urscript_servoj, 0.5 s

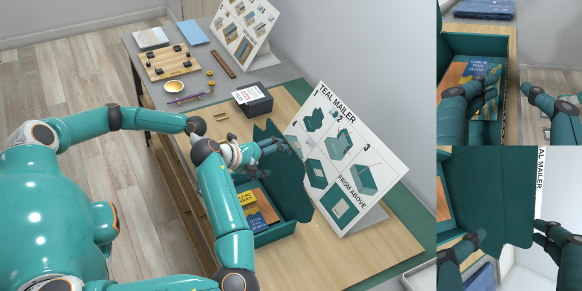R joints 100 45 -62 106 40 -88 77, 617 -42 304, 84 4 -54, 54 1 84, 69, tips 0 -44 146, 12 42 146, -12 42 146. L joints 58 48 -38 95 103 -62 39, 495 37 98, 0 -82 -58, -100 0 0, 33, tips 0 26 145, 12 -24 146, -12 -25 146. Torso joints 458. Base. Camera 211 -592 1091, 27 62 -74, 92 -40 0
servoj([1.7516, 0.7845, -1.0823, 1.8491, 0.7005, -1.5299, 1.3525]) # right
rq_move(115) # right
set_thumb([0.000, -0.044, 0.146]) # right
set_index([0.012, 0.042, 0.146]) # right
set_middle([-0.012, 0.042, 0.146]) # right
servoj([1.0055, 0.8352, -0.6629, 1.6632, 1.7955, -1.0749, 0.6842]) # left
rq_move(188) # left
set_thumb([0.000, 0.026, 0.145]) # left
set_index([0.012, -0.024, 0.146]) # left
set_middle([-0.012, -0.025, 0.146]) # left
set_torso([0.458])
set_base([0.000, 0.000, 0.0000])

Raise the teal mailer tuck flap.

servoj([1.7069, 0.7593, -1.1504, 1.7563, 0.5308, -1.4047, 1.3774]) # right
set_index([0.012, 0.043, 0.146]) # right
set_middle([-0.012, 0.043, 0.146]) # right
servoj([0.9874, 0.7901, -0.6847, 1.6038, 1.7765, -1.0585, 0.6216]) # left
rq_move(218) # left
set_thumb([0.000, 0.018, 0.145]) # left
set_index([0.012, -0.016, 0.146]) # left
set_middle([-0.012, -0.017, 0.146]) # left
